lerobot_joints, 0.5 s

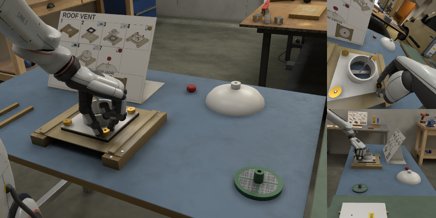R joints -32 0 126 -60 58 80, 507 157 69, -3 1 -100, 82 -57 -3, 6, tips 15 46 177, 28 83 178, 10 63 99, -14 59 88, -31 57 79. Torso joints 416. Base. Camera -95 -347 526, 78 42 -47, 46 -89 -4
{"j1.pos": -32.4, "j2.pos": -0.3, "j3.pos": 125.7, "j4.pos": -60.1, "j5.pos": 57.6, "j6.pos": 80.0, "grip.pos": 4, "thumb_x.pos": 15.0, "thumb_y.pos": 46.3, "thumb_z.pos": 176.6, "index_x.pos": 27.8, "index_y.pos": 83.1, "index_z.pos": 178.4, "middle_x.pos": 9.6, "middle_y.pos": 63.1, "middle_z.pos": 98.7, "ring_x.pos": -13.8, "ring_y.pos": 58.6, "ring_z.pos": 88.1, "little_x.pos": -30.6, "little_y.pos": 56.9, "little_z.pos": 79.3, "t1.pos": 416.0, "forward.pos": 0.0, "left.pos": 0.0, "turn_left.pos": 0.0}

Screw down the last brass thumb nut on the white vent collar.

{"j1.pos": -32.4, "j2.pos": -0.3, "j3.pos": 125.7, "j4.pos": -60.1, "j5.pos": 57.6, "j6.pos": 80.1, "grip.pos": 10, "thumb_x.pos": 22.7, "thumb_y.pos": 40.4, "thumb_z.pos": 176.6, "index_x.pos": 22.3, "index_y.pos": 89.6, "index_z.pos": 178.5, "middle_x.pos": 9.6, "middle_y.pos": 63.0, "middle_z.pos": 98.7, "ring_x.pos": -13.9, "ring_y.pos": 58.7, "ring_z.pos": 88.3, "little_x.pos": -30.2, "little_y.pos": 57.0, "little_z.pos": 79.2, "t1.pos": 416.0, "forward.pos": 0.1, "left.pos": 0.1, "turn_left.pos": 0.0}
